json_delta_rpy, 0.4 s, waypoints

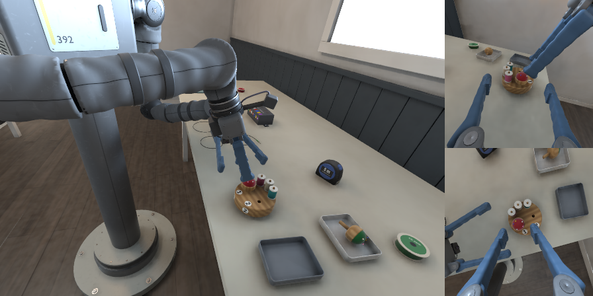R 594 97 110, 26 25 -93, 70 -72 0, 54. L 564 153 75, 82 -49 -31, -51 -86 1, 124. Camera 778 -276 415, -48 70 -53, 79 60 8

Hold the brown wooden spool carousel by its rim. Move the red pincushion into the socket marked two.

{"right": {"position": {"x": 1.8, "y": 1.7, "z": -7.5}, "rotation": {"roll": 0.1, "pitch": 0.0, "yaw": 0.0}}, "left": {"position": {"x": 11.4, "y": -6.9, "z": -15.0}, "rotation": {"roll": 0.0, "pitch": 0.1, "yaw": 0.0}}}
